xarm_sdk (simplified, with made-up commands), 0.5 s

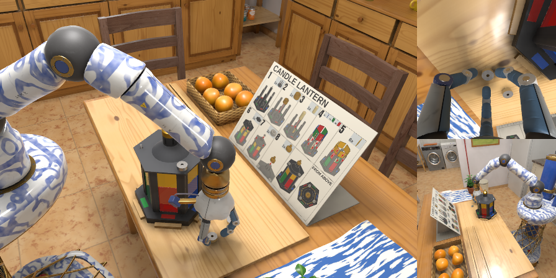R 307 -482 44, 0 1 -100, 98 21 0, 38, tips 0 -27 146, 23 13 147, -23 13 147. Base. Camera -147 -806 763, 63 48 -61, 62 -78 3
arm.set_servo_cartesian([306.8, -482.1, 44.0, -179.9, -0.5, 102.3])
arm.set_gripper_position(227)
arm.move_thumb(0.0, -27.1, 146.4)
arm.move_index(23.4, 13.1, 146.7)
arm.move_middle(-23.5, 13.4, 146.6)
base.move(0.0, 0.0, 0.0)

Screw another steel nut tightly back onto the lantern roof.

arm.set_servo_cartesian([309.0, -480.1, 27.7, -179.9, -0.5, 102.3])
arm.set_gripper_position(111)
arm.move_thumb(0.0, -14.7, 144.5)
arm.move_index(12.4, 7.2, 143.7)
arm.move_middle(-10.7, 6.6, 143.8)
